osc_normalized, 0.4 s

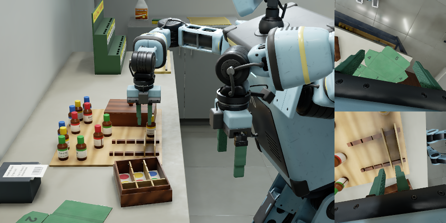R 417 -216 126, 0 0 -100, -98 20 0, 23. L 313 399 283, 0 0 -100, 0 100 0, 110. Base. Camera 617 1297 761, -17 -92 -37, -98 18 0

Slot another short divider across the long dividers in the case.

[-0.019, -0.136, -0.039, 0.003, -0.002, 0.039, 0.59, 0.000, 0.000, 0.000, 0.000, 0.000, 0.000, -1.00, 0.000, 0.000, 0.000]
